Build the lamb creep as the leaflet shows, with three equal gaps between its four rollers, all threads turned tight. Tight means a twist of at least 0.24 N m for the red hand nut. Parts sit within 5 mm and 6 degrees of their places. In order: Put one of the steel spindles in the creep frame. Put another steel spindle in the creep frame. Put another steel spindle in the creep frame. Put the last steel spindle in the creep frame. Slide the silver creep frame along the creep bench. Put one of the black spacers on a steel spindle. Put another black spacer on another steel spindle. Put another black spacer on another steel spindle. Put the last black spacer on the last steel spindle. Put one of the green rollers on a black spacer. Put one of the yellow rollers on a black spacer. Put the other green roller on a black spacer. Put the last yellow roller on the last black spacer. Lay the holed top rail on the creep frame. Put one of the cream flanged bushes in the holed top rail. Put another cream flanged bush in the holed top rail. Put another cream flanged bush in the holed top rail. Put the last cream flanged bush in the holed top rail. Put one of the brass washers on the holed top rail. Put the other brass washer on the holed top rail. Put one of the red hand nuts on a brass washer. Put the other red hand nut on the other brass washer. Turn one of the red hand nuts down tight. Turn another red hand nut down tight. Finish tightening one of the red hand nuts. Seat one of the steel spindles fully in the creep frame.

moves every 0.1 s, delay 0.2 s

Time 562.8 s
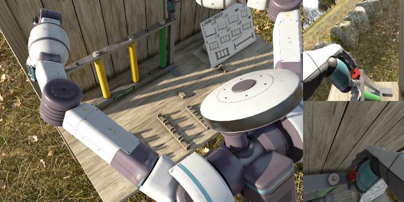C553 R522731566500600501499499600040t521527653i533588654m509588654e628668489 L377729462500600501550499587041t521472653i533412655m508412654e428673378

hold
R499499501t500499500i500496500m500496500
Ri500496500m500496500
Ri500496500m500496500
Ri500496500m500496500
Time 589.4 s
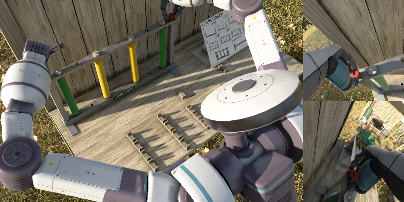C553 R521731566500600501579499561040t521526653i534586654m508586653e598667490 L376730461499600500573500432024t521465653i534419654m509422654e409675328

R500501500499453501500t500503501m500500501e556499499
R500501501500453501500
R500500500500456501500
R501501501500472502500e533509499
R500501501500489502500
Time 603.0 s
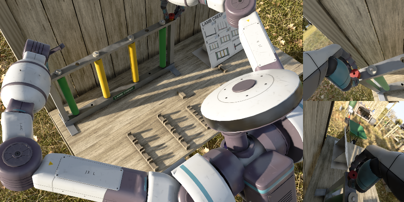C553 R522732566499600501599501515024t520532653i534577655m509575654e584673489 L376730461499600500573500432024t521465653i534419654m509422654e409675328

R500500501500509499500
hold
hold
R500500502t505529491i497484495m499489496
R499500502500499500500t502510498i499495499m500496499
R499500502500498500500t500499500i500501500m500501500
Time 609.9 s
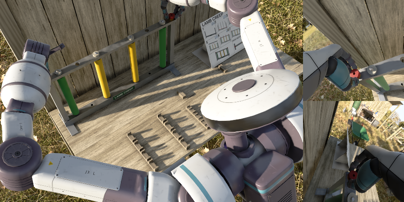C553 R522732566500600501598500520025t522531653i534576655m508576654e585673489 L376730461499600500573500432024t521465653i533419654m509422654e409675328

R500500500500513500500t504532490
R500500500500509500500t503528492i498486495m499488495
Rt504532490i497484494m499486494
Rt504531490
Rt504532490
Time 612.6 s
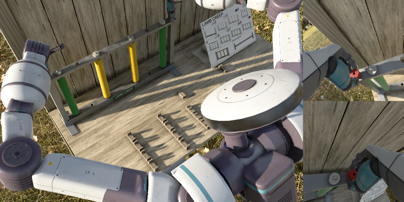C553 R521731565500600501499499600041t521528653i534589654m509588654e628669490 L376730461499600500573500432024t521465653i533418654m508422654e409675328

R499501503500499500500
Rt500504500i500495500m500496500
Rt500499500i500495500m500496500
Ri500495500m500496500
Ri500495500m500496500 Lt497465486i498518494
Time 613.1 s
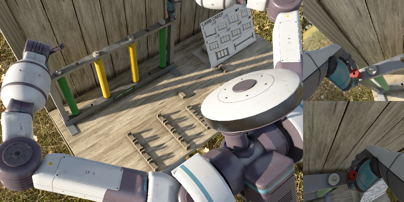C553 R521731566500600501498499600032t521529653i534581655m509583654e628669490 L376730461499600500573500432024t521465653i533418654m508422654e409675328

Ri500495500m500496500
Ri500499500m500496500
R499501501i500501500m500496500
Rt501509499i499495499m500498499
R499501500500502500500t502522495i498489497m500492497
R500501500500505500500t502525494i498488497m499491496
R500501501500509500500t502525493i498488496m499490495
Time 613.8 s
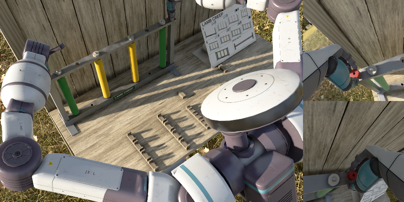C553 R521731566499600501499499600027t522530653i533577655m509578654e627669490 L376730461499600500573500432024t521465653i534419654m509422654e409675328

R500501501500512500500t502525493i498487496m499489495e487494500
R500500501500514500500
R500500501500514499500t503527492i498487495m500489495
R500500501500514499500t503525493i498488496m500489496
R500500501500515499500
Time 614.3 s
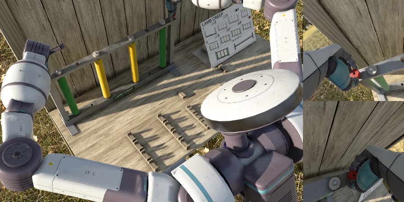C553 R521732566499600501519499598025t521531653i533577655m509578654e622668490 L376730461499600500573500432024t521465653i534419654m509422654e409675328

R500500500500515500500
R500500501500514500500t504529491i498486495m499488495e483496500
R500500501500514500500t503526492i498487496m499489495
R500500500500514499500t503527492m499489495
R500500501500515499500t504531490i498485495m499487494
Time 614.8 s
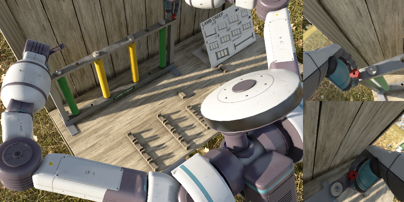C553 R522732566499600501544500590025t521531653i534576654m509578654e614666490 L376730461499600500573500432024t521465653i534419654m509422654e409675328

R500500501500515499500t503525493i498488496m499489496
R500500501500515500500
R500500501500514500500t504529491i498487495m499488495e483500500
R500500500500514499500t505533489i498485494m499486493
R500500500500513499500t504527492i498488496m500489495
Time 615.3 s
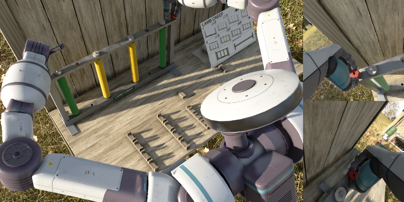C553 R522732566499600501568500574025t520531653i534576654m508577654e605667490 L376730461499600500573500432024t521465653i534419654m509422654e409675328

R500500501500509500500t504529491i497487496m500488495
Rt504525493i497488496m500490496
Rt504527492i498487496m500489495
Rt505531490i498485494m499487494
Rt505536487i497483493m499485493
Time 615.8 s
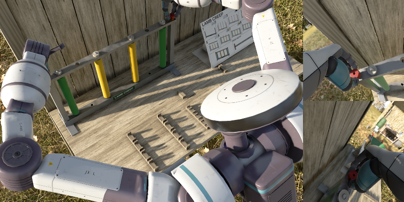C553 R522732566499600501575500566025t521532653i534576654m509577654e601668490 L376730461499600500573500432024t521465653i534419654m509422654e409675328

R500500501499502499500
R500500501499505500500
R500500501500509500500i497483494e490500499
R500500501500512500500
R501500501500514499500
R501500501500515500500
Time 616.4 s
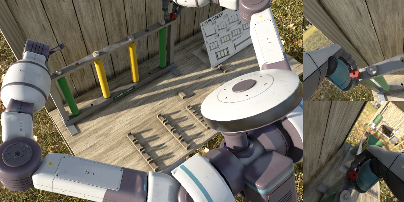C553 R522732566499600501584500555024t520532653i534576654m508577654e597668490 L376730461499600500573500432024t521465653i534419654m509422654e409675328

R500500501500515500500
R501500500500515500500
R500500500500514499500e482503498
R500500501500514499500
R501500501500515500500
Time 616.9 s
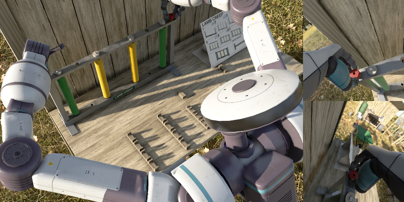C553 R522732566499600501594500533024t520532653i534576654m508577654e589671489 L376730461499600500573500432024t521465653i534419654m509422654e409675328

R501500500500515500500
R501500500500515500500t507535488
R500500500500514499500
R500500500499509500500
hold
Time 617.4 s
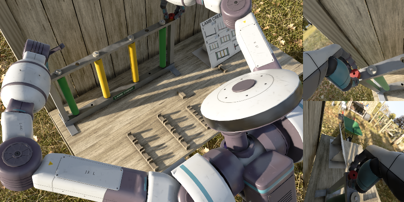C553 R522732566499600501600500508024t521532653i534576654m508577654e580675488 L376730461499600500573500432024t521465653i534419654m509422654e409675328

R501500501500500500500t506533489i497484494m500486494
Rt506534488i496483494
Rt505527492i497487496m500489496
R500500501t501510498i499495499m500496499
R499500501500499500500t499500500i501500500m499500500
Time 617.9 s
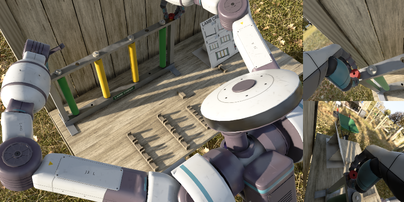C553 R522732566500600501600500505025t521532653i534576654m508577654e579675488 L376730461499600500573500432024t521465653i534419654m509422654e409675328

R499500501500498500500t500499500
R498501501500496500500i500501500m500501500
R498501501500490500500t500500499m500501499e509492500
R498501500500482500500t500498499i500503499m500503499
R499500500500469500500t500495499i500509499m501507499
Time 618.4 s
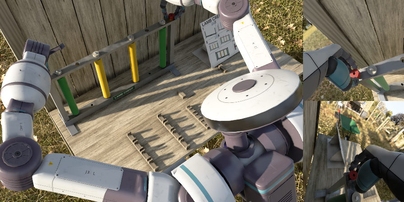C553 R522732566500600501599500515030t521529653i535579655m508580654e581674488 L376730461499600500573500432024t521465653i534419654m509422654e409675328

R499500501500459500500t500495500i499512499m501510500e547483503
R500500500500454500500t500499501m501507501
R500501500500453501500t501502501i499503501e555487501
R500501500499452501500i500499501m500500501
R500500500499452501500e557499499
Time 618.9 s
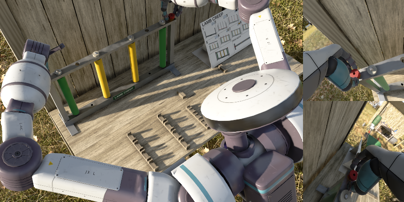C553 R521732566500600501568499573044t521526653i534591654m509589654e603667490 L376730461499600500573500432024t521465653i534419654m509422654e409675328

R500500500500453501500t500501500
R500501501500456502500i500499500e550509498
R500500501500472502500
R500500501500489501500
R498500500500498501500
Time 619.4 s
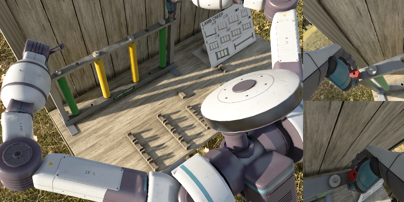C553 R522732566500600501501499600040t521528653i534588655m509589655e626668489 L376730461499600500573500432024t521465652i534419654m509422654e409675328

hold
R500501501t500502500i500497500m500498500
R500501502t500505500i500494500m500495500
R499501503
Rt500504500i500494500m500495500
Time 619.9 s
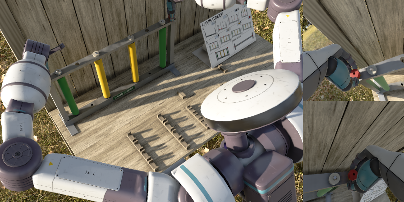C553 R522731566500600501499499600036t522529653i534585655m509587655e628669489 L376730461499600500573500432024t521465653i534419654m509422654e409675328

R499501502t500499500i500494500m500495500
Ri500494500m500495500
R500501502i500497500m501495500
Ri500500499m501495500
Rt500507499i499495499m500497499
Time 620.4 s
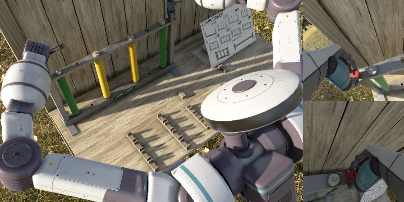C553 R521731566499600501499499600029t521529653i534578655m509579655e627669490 L376730461499600500573500432024t521465653i534419654m509422654e409675328

Rt502521495i498489497m499492496
Rt502529492i498485496m499489495
Rm499489495
R499500501500502500500t502528492i498485495m499488495
R500500501500504500500
R500500501500509500500
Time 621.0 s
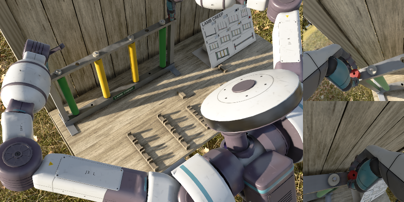C553 R521732566499600501500499600025t521532653i535576655m508577654e627669490 L376730461499600500573500432024t521465653i534419654m509422654e409675328

R500500501500512500500t504531491i497484495m500488495
R499500501500514499500t504527492i497486495m500490496
R500500501500515499500t506531490i496485495m500488495e483494500
R500500501500515500500t506535488i496483494m499487494
R500500501500514500500t506531491i496485495m500488495
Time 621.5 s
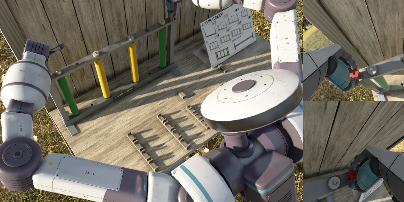C553 R521732566499600501521499598024t519532653i535575655m509576654e621668490 L376730461499600500573500432024t521465653i534419654m509422654e409675328

R500500501499514499500t506534489i496483494m500487494
R500501501499515499500t507538486i496481492m500485493
R500501501500515500500t507535488i496482493m499486494e483497500
R500500501500514500500t507536487i496482493 Lt498465486m500512495
R500500501500514499500t507538486i496481493m499485493
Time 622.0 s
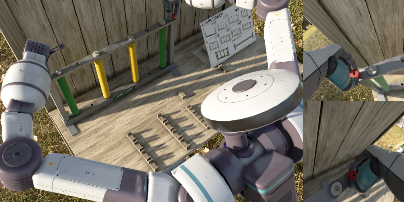C553 R522732566499600501545500589023t520532653i535575655m509576654e613667490 L376730461499600500573500432024t521465653i534419654m509422654e409675328

R500500501500515499500
R500500501500515499500
R500500501500514500500
R500500501500514500500e483499499
R500500501500514500500
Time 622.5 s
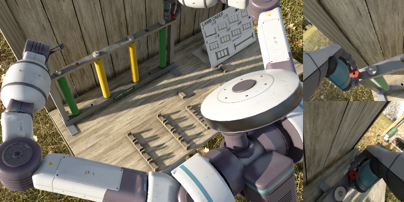C553 R522732566499600501566500575023t520532653i535576655m508576654e605667490 L376730461499600500573500432024t521465653i534419654m508422654e409675328

R500500501500509499500
hold
Rt508537486
hold
hold
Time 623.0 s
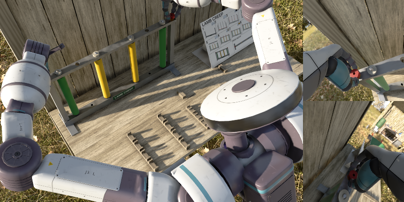C553 R522732566500600501576500566023t520532653i536576655m508576654e601667490 L376730461499600500573500432024t521465653i534419654m508422654e409675328

R500500501499502500500
R500500501499505500500
R500500501500509500500t508537486i495480492
R500500501500512500500
R500500501500514500500
